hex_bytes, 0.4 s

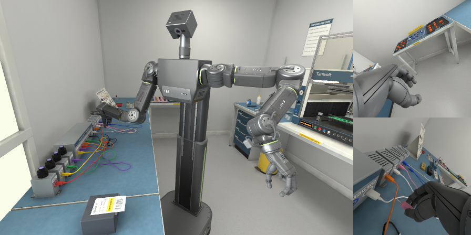R -540 494 1245, -8 100 0, -10 0 100, 7, tips 12 28 104, 20 47 105, 5 48 105, -9 36 47, -18 35 43. L 328 364 438, -7 100 -5, -62 0 79, 26, tips 13 -20 104, 20 -59 106, 5 -59 105, -8 -34 56, -18 -33 50. Base. Camera 1394, 1 31 95, 100 -4 0

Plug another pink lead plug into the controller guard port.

7F28077FB800800800FFF8008008008008008008008008008008008008008008007F27F98007FA802800AE580080080080080080080080080080080080080080080087CB86962
